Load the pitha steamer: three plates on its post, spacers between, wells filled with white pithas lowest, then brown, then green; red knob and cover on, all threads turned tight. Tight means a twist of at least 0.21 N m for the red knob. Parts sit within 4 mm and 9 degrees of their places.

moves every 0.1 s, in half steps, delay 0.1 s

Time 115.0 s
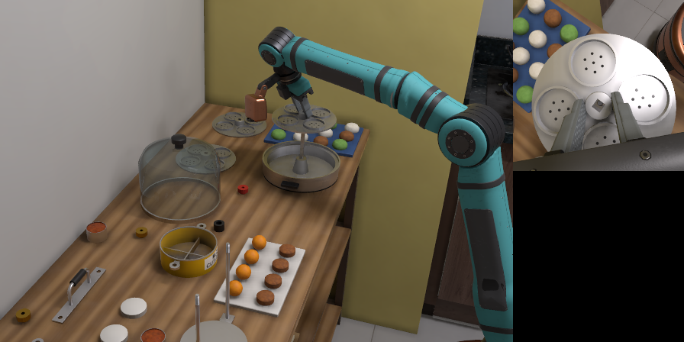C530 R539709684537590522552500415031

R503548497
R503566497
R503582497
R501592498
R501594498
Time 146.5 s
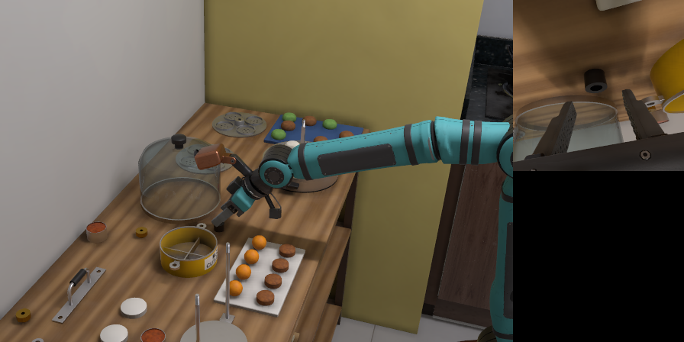C530 R483748608439577519470500404057

R501534498
R504524499
hold
hold
hold
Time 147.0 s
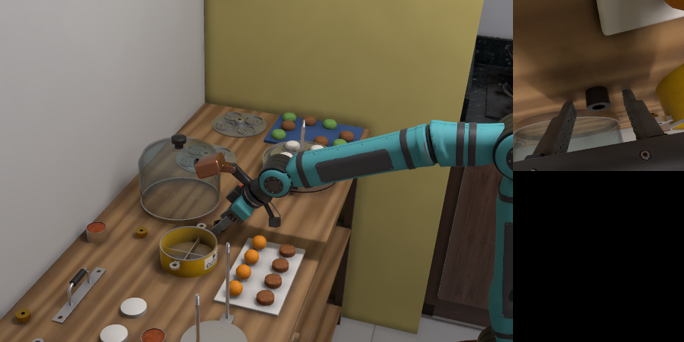C530 R483754608439577519470500404057

R502498500500500500463
hold
hold
hold
R501494498
R502478500
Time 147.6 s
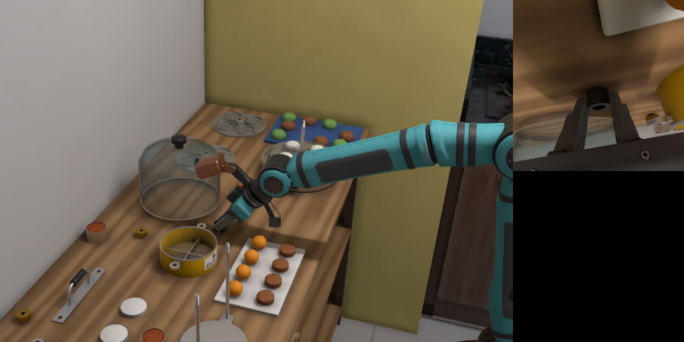C530 R483754608439577519470500404027

R505456505500500500504
R517426519
R531406536
R547396557
R557400573
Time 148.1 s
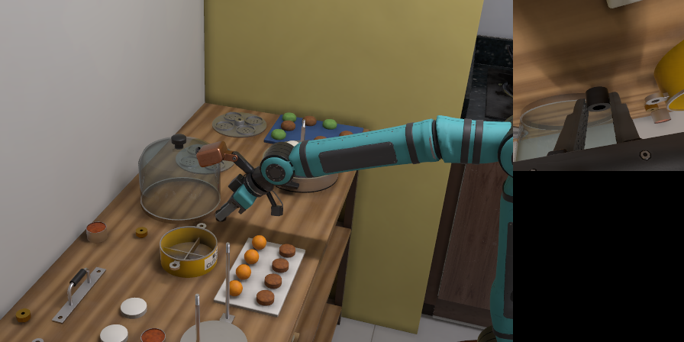C530 R485744611439577519470500404027

R566408585
R572418592
R577426595
R580430598
R580438600
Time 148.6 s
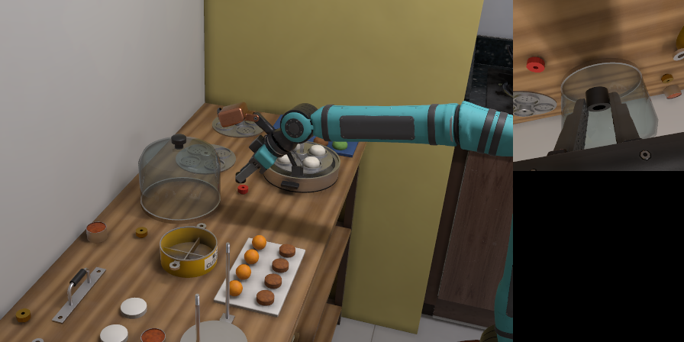C530 R497726628439577519471500404027

R580442602
R583446603
R583450605
R585454605
R586458607
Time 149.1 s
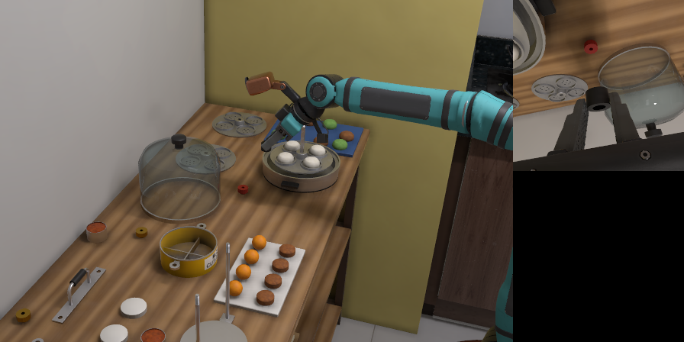C530 R514714650438577519471500404027

R586464607
R583466605
R580476600
R574482591
R561496572
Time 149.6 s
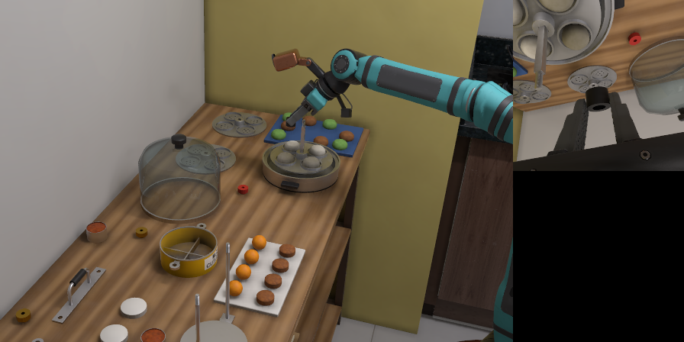C530 R530707673438576519471500404027

R544504553
R526508529
hold
hold
hold
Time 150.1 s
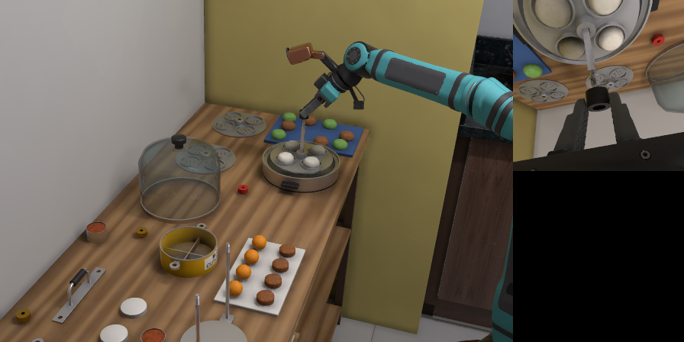C530 R539708684439577519471500404027

R503498497
R504504499
R504514499
R501524498
R501538498
R501550498
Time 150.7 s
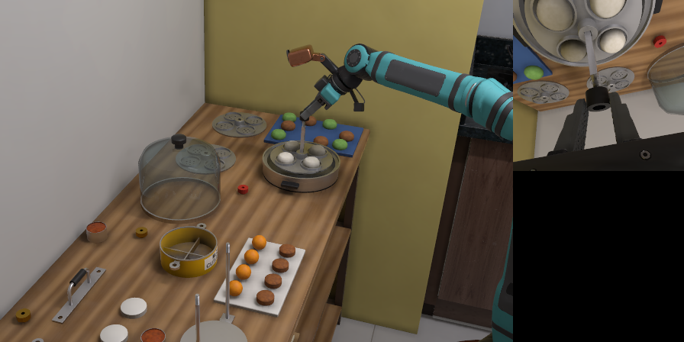C530 R539710684439577519471500404027

R501568498
R501582498
R501588498
R503584497
R503568497
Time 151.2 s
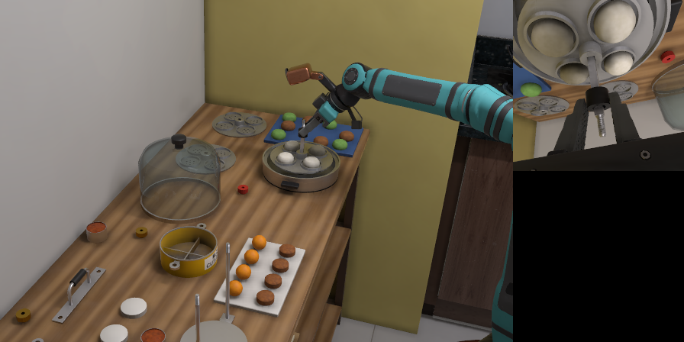C530 R539724684438576519471500404027

R503552497
R502530500
R501516498
hold
R501500498
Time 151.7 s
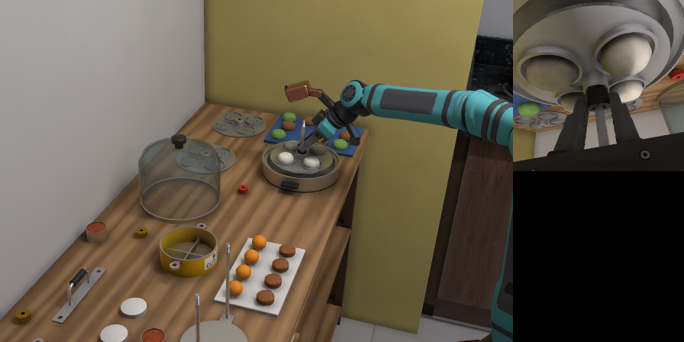C530 R539736684439577519471500404027

hold
hold
R502498500500500500530
hold
hold
hold
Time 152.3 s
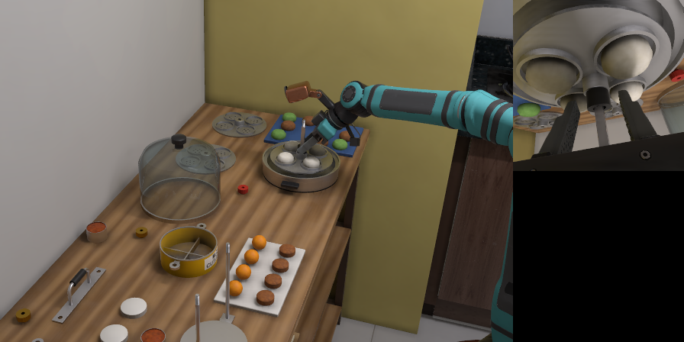C530 R539736684439577519471500404057

R501484498
R501464498
R500432500
R499402504
R490380517500502498500
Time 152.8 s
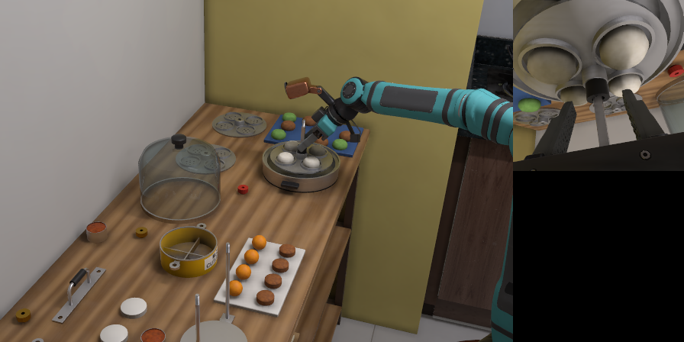C530 R539731684439577519471500404057

R480374536499502496500
R463386560498502492500
R449410585498504490500
R438440602497504486500
R431470614495506487500
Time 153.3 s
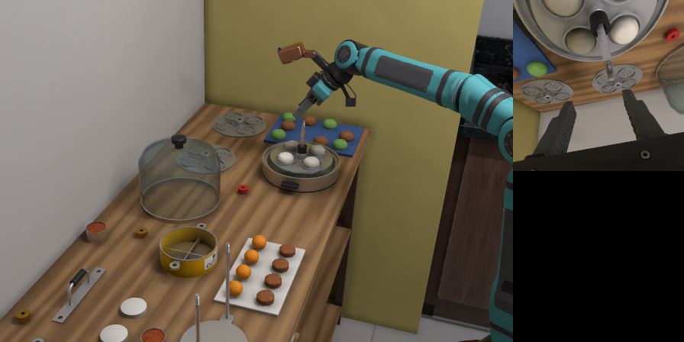C530 R533708693442579519469500405057

R428496618495506487500
R428516618495506487500
R428532617495506487500
R431544614497506486500
R433554613497506486500
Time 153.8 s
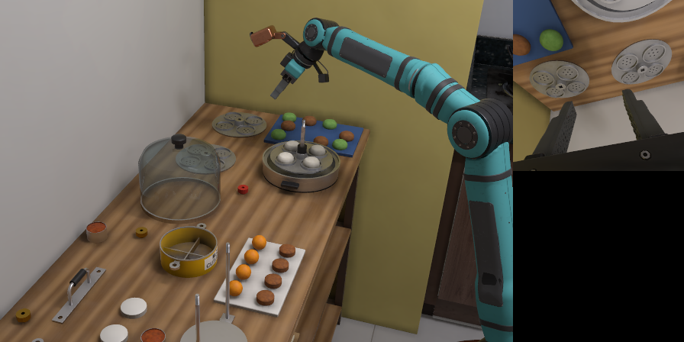C530 R516708719452586518465500406057

R434562611497506488500
R435568606495506489500
R436574602495506489500
R440580599495506489500
R441586597495504489500
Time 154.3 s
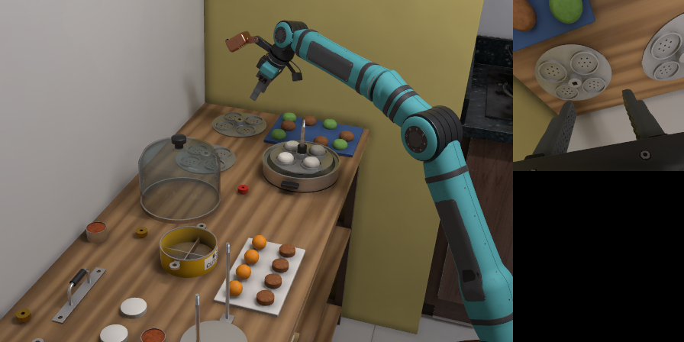C530 R504721740460590516462500408057

R446590589496504491500
R453592577496504491500
R463586560
R477574541499502494500
R487554522
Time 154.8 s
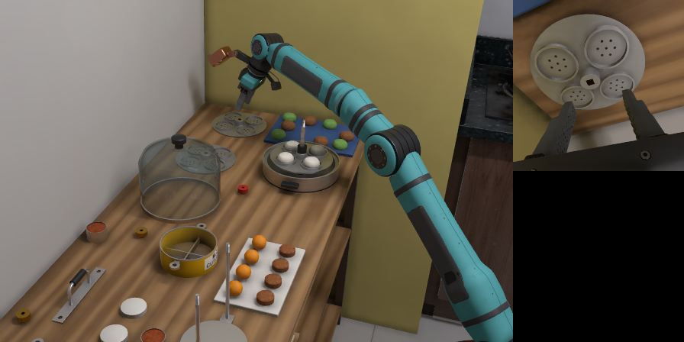C530 R492740758468594514459500409057

hold
hold
R501498498
hold
hold
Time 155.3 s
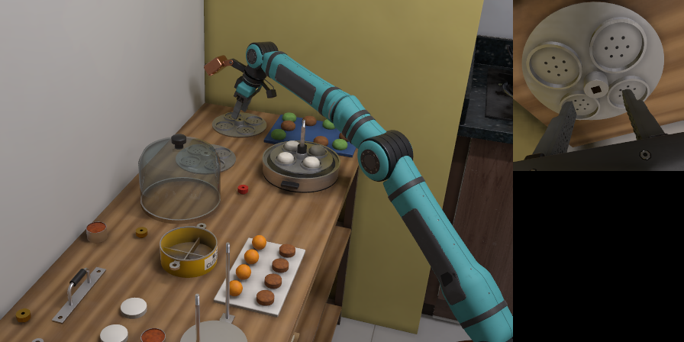C530 R490747761469594514458500409057

R502508500
R504520499
R504530499
R503530497
R501520498
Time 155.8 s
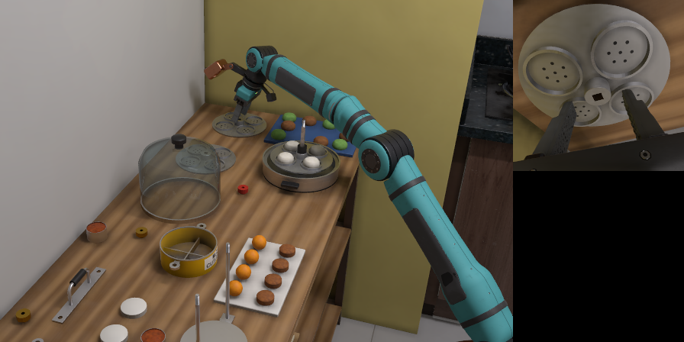C530 R490751761469594514458500409057

hold
hold
hold
hold
R503496497500500500465
hold
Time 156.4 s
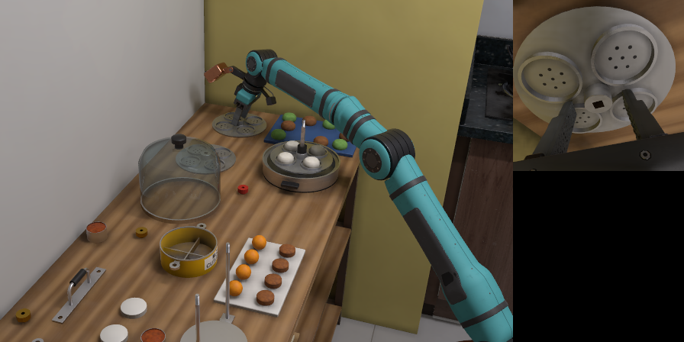C530 R490753761469594514458500409057

hold
hold
R501486498
R503466495
R509438485
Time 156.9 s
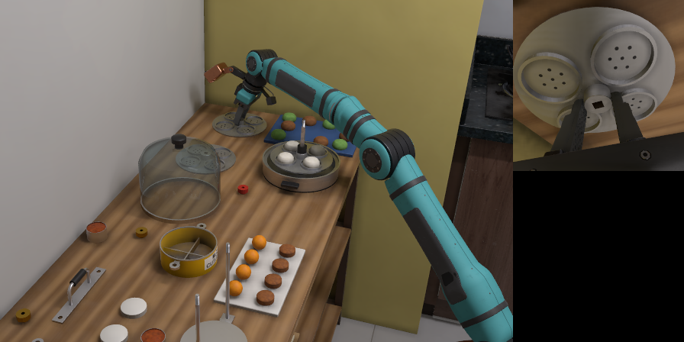C530 R490753761469594514458500409031

R519410469
R533392449
R543388430
R551392415500498500500
R555404406
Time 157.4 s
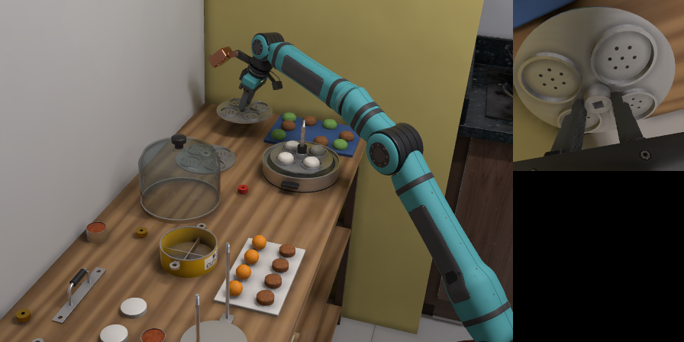C530 R496733751469594514459500409031

R560412401500496500500
R563420396
R567424393
R568430389500498500500
R569434388
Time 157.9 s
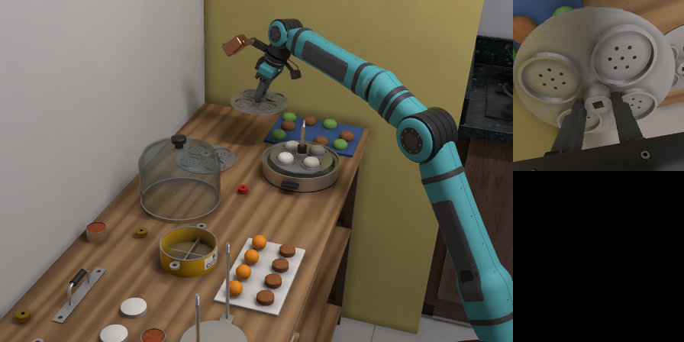C530 R508718732469594514460500408031

R569440386500498500500
R570444384500498500500
R572450382
R572456382500498500500
R574462381500496500500
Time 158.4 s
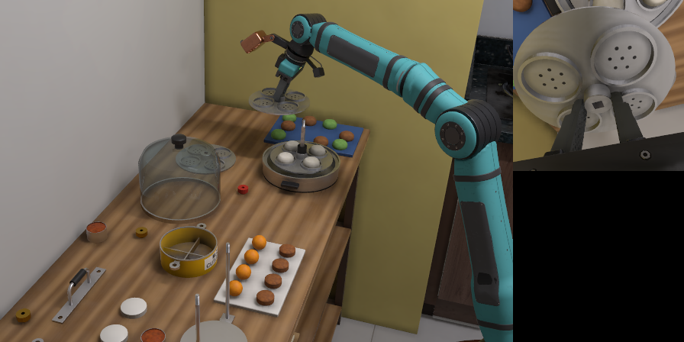C530 R522707709469594514461501408031

R570474384
R566486391
R554502409
R540518435
R525522461
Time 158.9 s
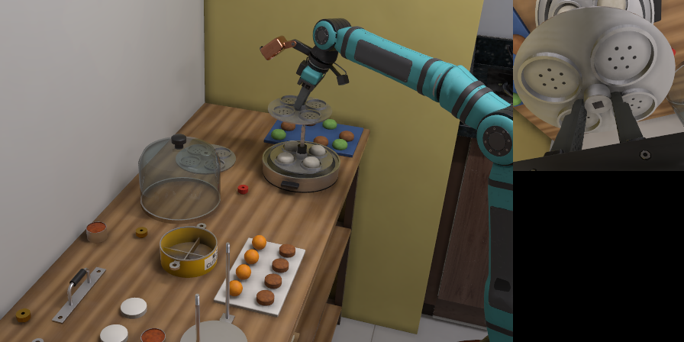C530 R536704687468594513463501407031

R514516480
hold
hold
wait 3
R502498500500498500500
R502504500
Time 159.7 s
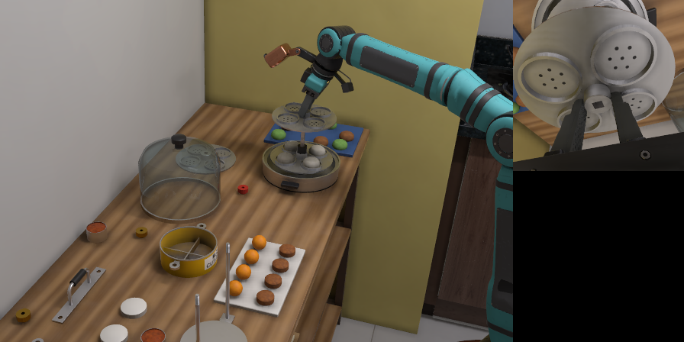C530 R538707684469594513463500407031

R502514500
R501524498
R503536497
R503548497
R503566497
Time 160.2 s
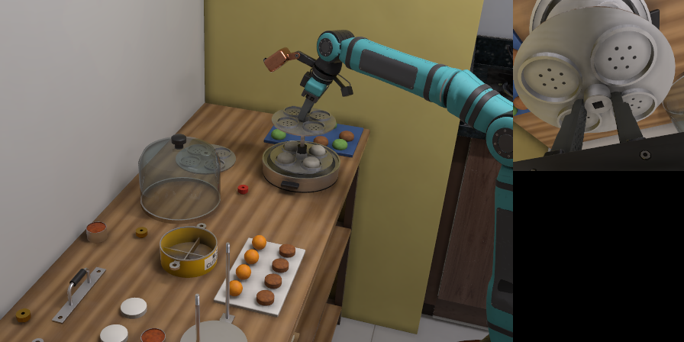C530 R538711684469594513464500407031

R501578498
R501576498
R501564498
R503542497
R503524497
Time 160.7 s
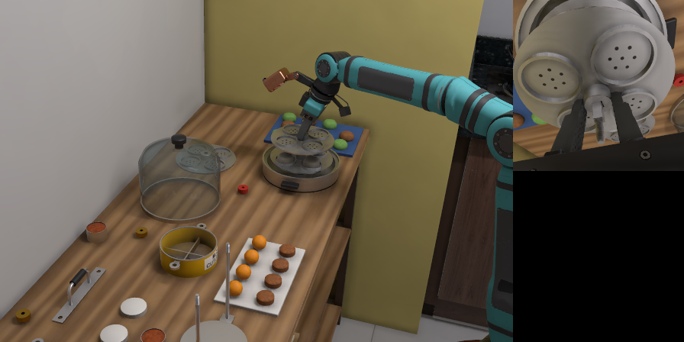C530 R538727684469594512464500407031

R503510497
hold
hold
R501498498500500500526
hold
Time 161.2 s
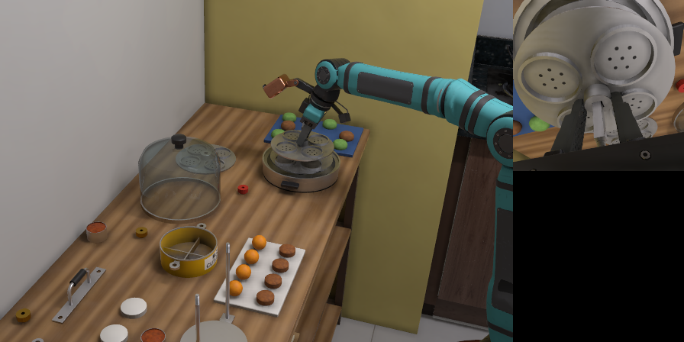C530 R538730684469594513464500407031

hold
hold
R502492500
R502474500
R502450500
R507416502500498498500
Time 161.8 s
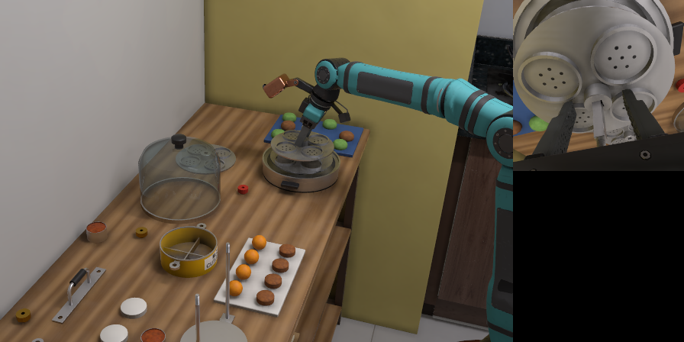C530 R538729684469594512464500407057

R513392509499496496500
R526376529499490494500
R540380546496484493500
R561410572495476487500
R576448591494470483500
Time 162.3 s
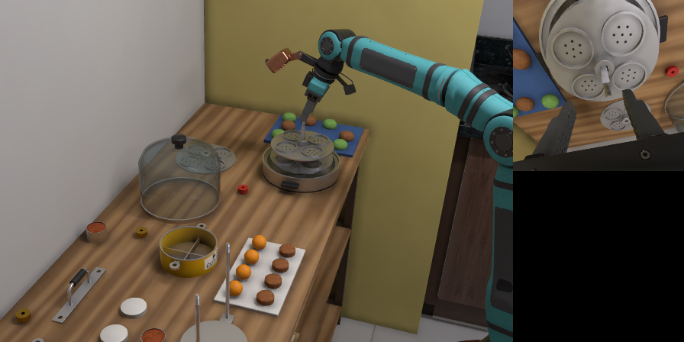C530 R541709688471595510468501405057

R585492603495466479500
R590528606497464478500
R587554602497464480500
R583570597499466480500
R578582592500468482500
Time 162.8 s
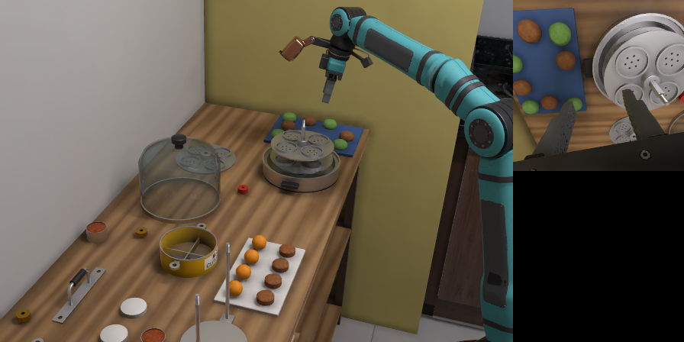C530 R557707709482598502491500400057

R575592587500470482500
R571600581500472484500
R564606577503474485500
R557606566503478487500
R546602555503482489500
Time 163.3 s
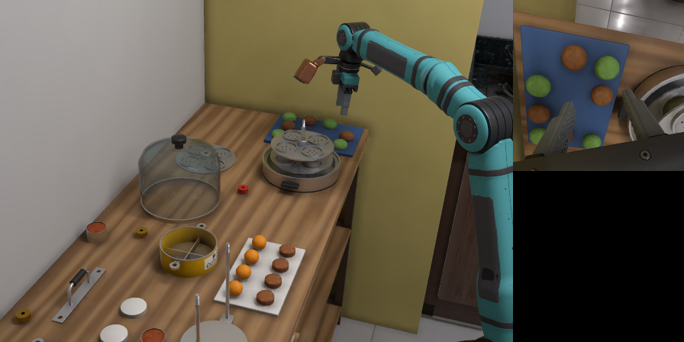C530 R572726728494600499513500401057

R534590537502488491500
R520572522501492494500
R511544510
hold
R504504499
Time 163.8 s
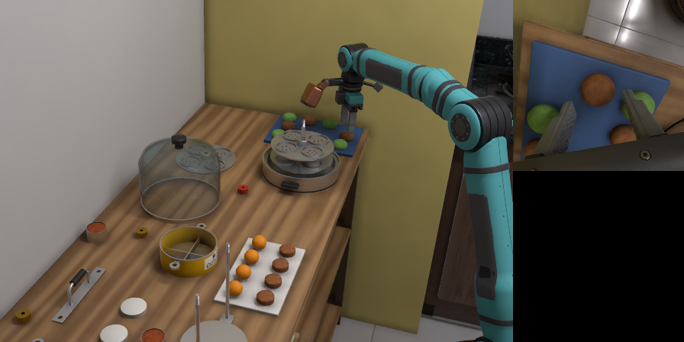C530 R578745736500600500522500403057

hold
hold
R501496498
R501504498500500500497
R501516498500500500496
R501530498
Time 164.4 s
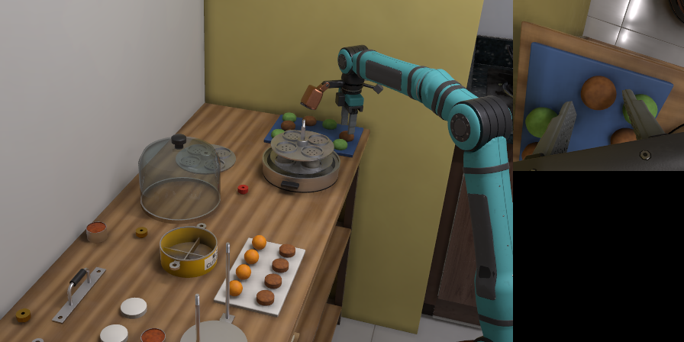C530 R578746736500600500522500403056

R501536498
R501532498
hold
hold
hold
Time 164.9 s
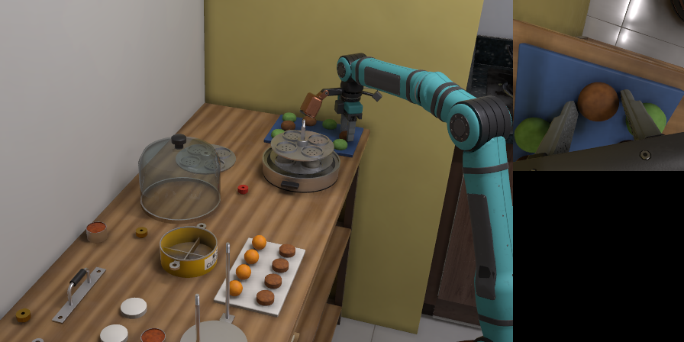C530 R578752736501600500522499403053

hold
R501496498500500502497
R501496498500500502496
hold
R502498500500500500497
R502498500
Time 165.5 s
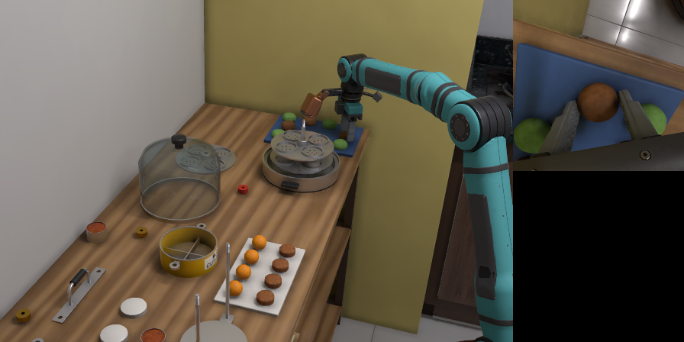C530 R578752736500600500522500403049

R502498500500500500497
hold
hold
R501488498
R501470496502500500497
R495442487502500500496
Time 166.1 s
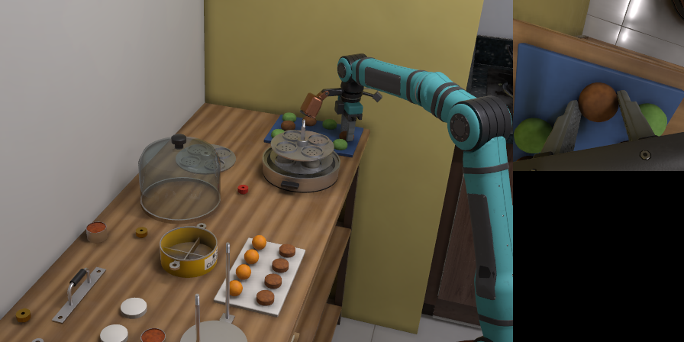C530 R578752736500600500522500403045

R485416471500500500508
R472404451500500500500
R458404430
R448414412
R441430401
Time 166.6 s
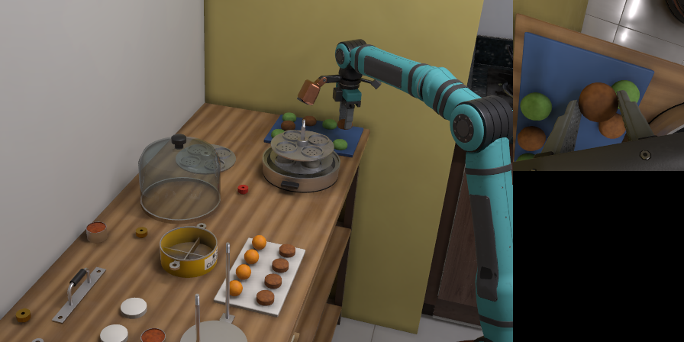C530 R574737730500600500522500403045

R437444392
R434458389
R433470385
R433480387498500500500
R437494396
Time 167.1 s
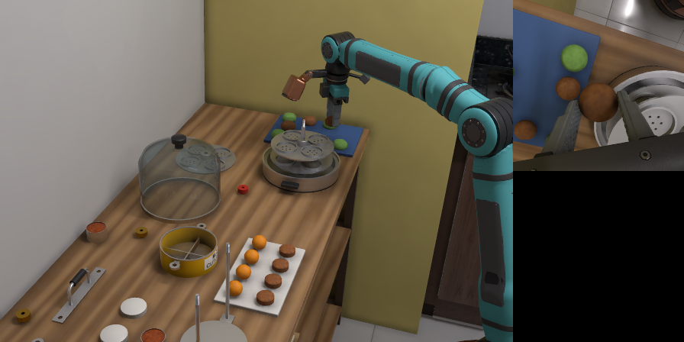C530 R561726708501600500522500403045

R448508412
R462520435
R480530462
R491528482
hold
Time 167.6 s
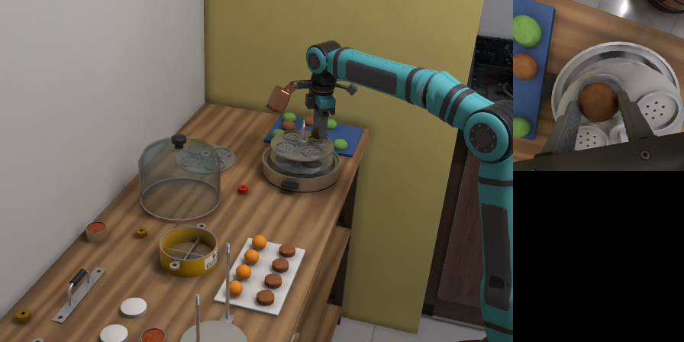C530 R551729691501600500522499403045

hold
hold
hold
R503498497500500500512
hold
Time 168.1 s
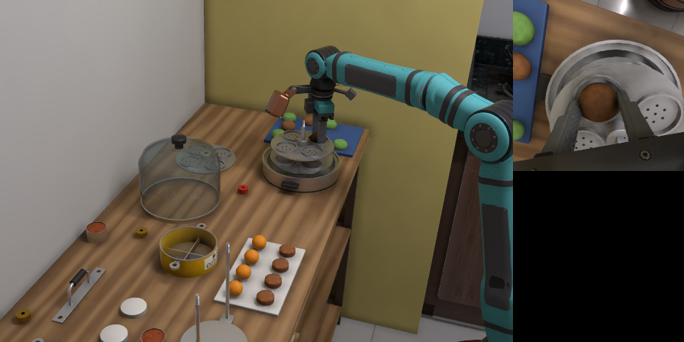C530 R551731690500600499522499403048

R501496498
hold
R502484500
R502468501
R507452521
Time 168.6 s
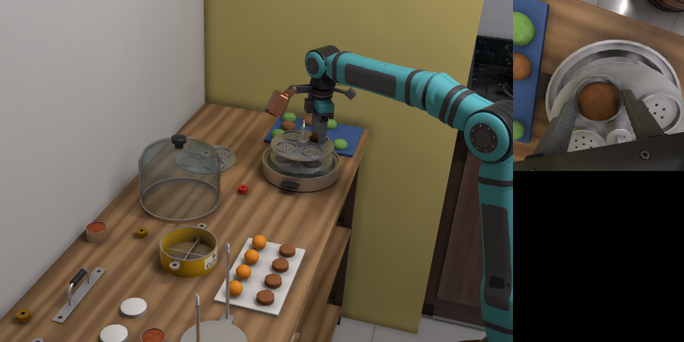C530 R551730690501600499522499403057

R512446551
R519460586
R524490614
R526524623
R526552623502500500500
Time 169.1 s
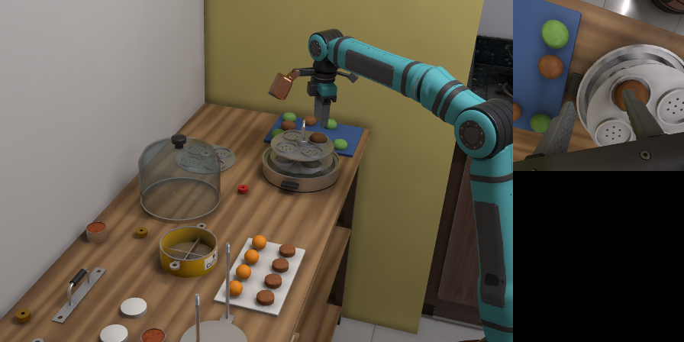C530 R553723705500600499522499403057

R524572607
R521586585
R516588558
R510580531
R505556511
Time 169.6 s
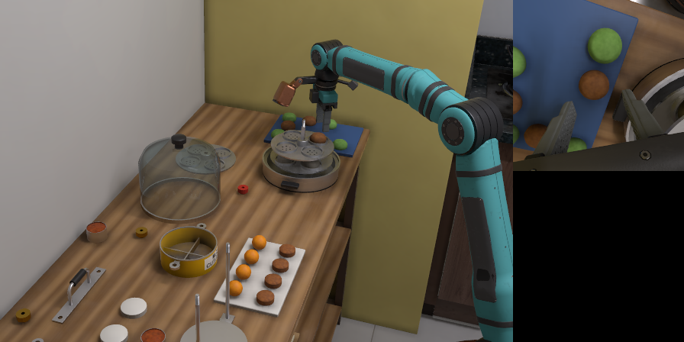C530 R557740724501600499522499403057

R502530501
hold
hold
hold
R500512498500500502497
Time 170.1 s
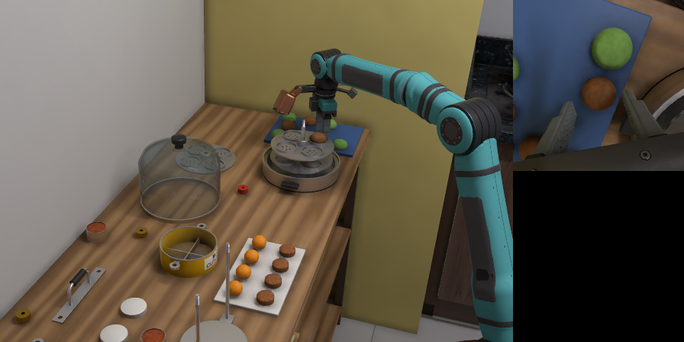C530 R557745725501600500522500403057

R500526498500500502496
R500536498
R501536498
R501524498
hold
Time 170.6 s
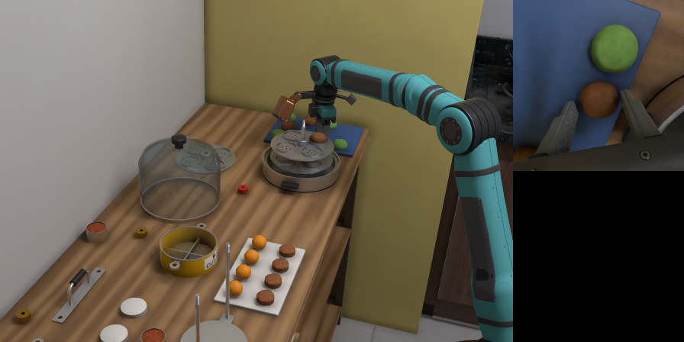C530 R557751725500600500522500403053

hold
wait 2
R502496500500500500497
hold
hold
R501496498500500500497
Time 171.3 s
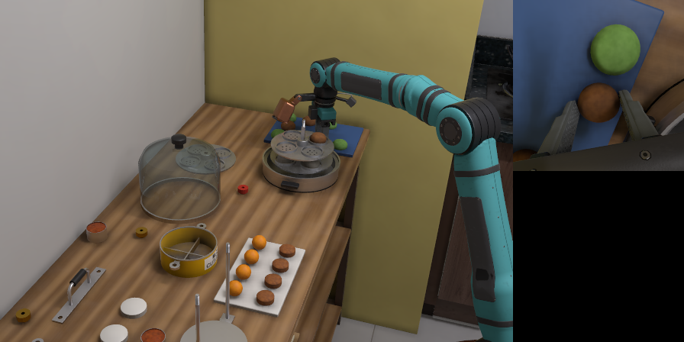C530 R557752725500600500522500403050

hold
R501496498500500500497
hold
hold
R501488498
R501470498500500500497
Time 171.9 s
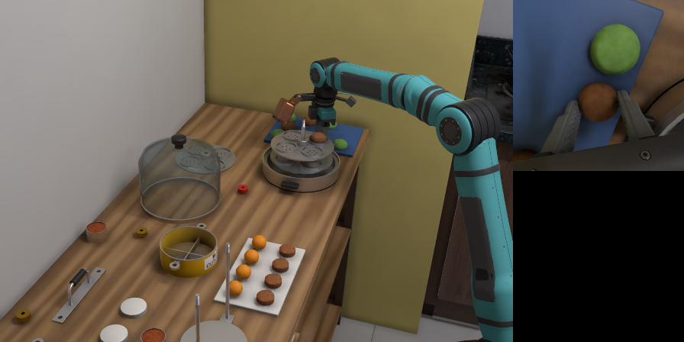C530 R557752725500600500522500403045

R498440492500496500496
R492412485500490500508
R478396470500476500500
R463394451500460500500
R447404433500442500500
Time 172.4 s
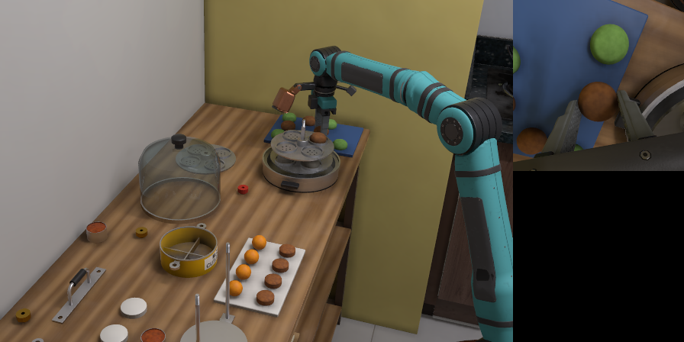C530 R555741724500600500527500404045

R433418418500428500500
R426440407500418500500
R420462402500414500500
R424486407500418500500
R435506419498430500500
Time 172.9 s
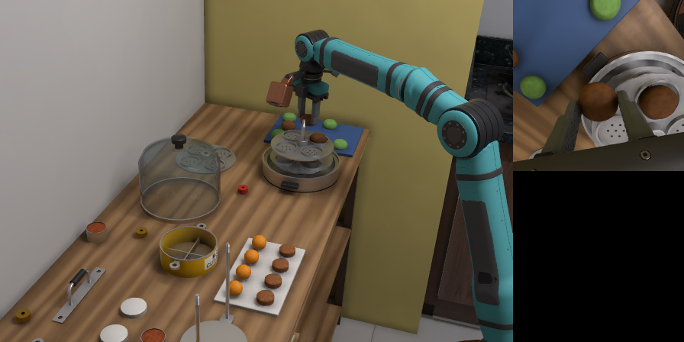C530 R542725707500600500571500429045

R453522442498448500500
R475534465
R490532484
hold
R501506498
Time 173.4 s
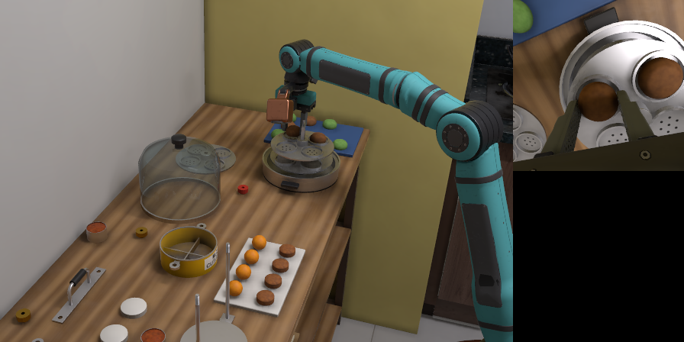C530 R533730696500600500591500458045

hold
hold
R501496498500498500512
hold
hold
